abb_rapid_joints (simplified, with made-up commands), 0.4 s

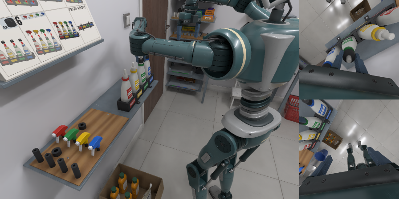R joints 114 2 -88 78 -67 97 -101, 411 68 355, 0 0 -100, 0 -100 0, 110. L joints 90 40 -85 70 88 -95 -157, 568 280 205, 0 1 -100, 14 99 1, 34. Torso joints 481. Base. Camera -356 733 611, 72 -40 -56, -48 -87 1
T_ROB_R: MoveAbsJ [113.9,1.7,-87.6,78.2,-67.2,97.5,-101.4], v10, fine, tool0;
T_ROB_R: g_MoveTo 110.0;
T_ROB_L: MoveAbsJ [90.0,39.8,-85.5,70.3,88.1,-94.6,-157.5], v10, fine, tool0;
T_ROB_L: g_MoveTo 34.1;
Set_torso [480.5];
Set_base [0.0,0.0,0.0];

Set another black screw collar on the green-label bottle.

T_ROB_L: MoveAbsJ [89.9,39.9,-85.4,70.3,88.0,-94.6,-156.8], v10, fine, tool0;
T_ROB_L: g_MoveTo 44.1;
